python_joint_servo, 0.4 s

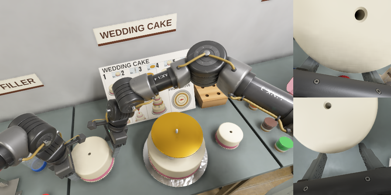R joints 99 -9 -110 72 -48 16 91, 540 154 87, 2 40 -92, 100 -3 0, 69. L joints 108 36 -123 98 -67 11 58, 543 311 71, 0 0 -100, -100 4 0, 71. Torso joints 724. Base. Camera 189 139 704, 60 -29 -75, -51 -86 -8
right.servo_j([1.728, -0.160, -1.913, 1.264, -0.842, 0.272, 1.581])
right.gripper.move(0.069)
left.servo_j([1.880, 0.629, -2.141, 1.711, -1.161, 0.190, 1.009])
left.gripper.move(0.071)
torso.move(0.724)
base.move(0.000, 0.000, 0.000)

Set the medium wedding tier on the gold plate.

right.servo_j([1.878, -0.030, -1.805, 1.468, -0.919, 0.311, 1.677])
left.servo_j([2.043, 0.585, -2.068, 1.813, -1.259, 0.322, 1.143])
